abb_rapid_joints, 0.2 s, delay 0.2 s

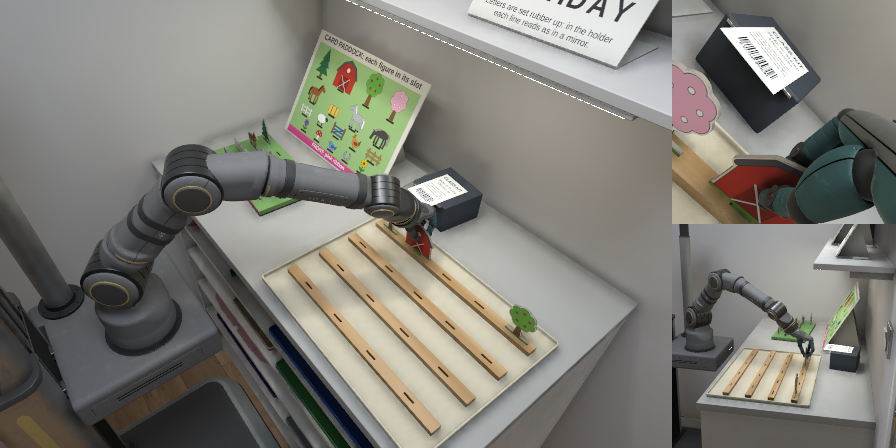R joints 35 34 9 77 25 33 -45, 601 -214 64, 9 0 -100, 100 -1 9, 0, tips 12 34 104, 17 44 106, 3 45 105. Torso joints 455. Base. Camera 41 -696 769, 43 59 -68, 80 -59 -1
MoveAbsJ [34.8,34.4,9.3,77.4,25.0,33.1,-44.8], vmax, fine, tool0;
g_MoveTo 0.0;
Set_thumb [12.4,33.7,104.3];
Set_index [17.2,43.9,106.0];
Set_middle [3.1,45.5,104.7];
Set_torso [455.4];
Set_base [0.0,0.0,0.0];

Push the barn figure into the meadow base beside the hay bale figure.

MoveAbsJ [34.2,33.0,8.3,75.2,24.0,36.4,-42.7], vmax, fine, tool0;
Set_thumb [14.3,47.5,98.9];
Set_index [16.5,33.1,101.9];
Set_middle [3.4,41.9,103.1];
Set_base [0.0,0.1,0.0];
